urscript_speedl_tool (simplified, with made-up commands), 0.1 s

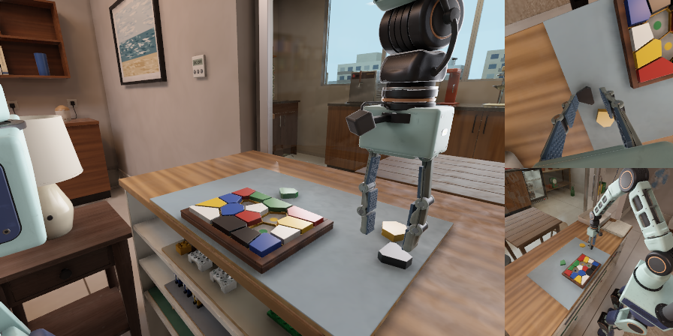R 206 206 358, 0 100 0, -63 0 77, 52. Base. Camera 271, -1 29 96, 100 2 0

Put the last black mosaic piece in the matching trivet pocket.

speedl(in_tool([-0.024, -0.040, 0.002, 0.00, 0.00, 0.00]), a=5)
rq_move(160)
set_base([0.000, 0.000, 0.00])
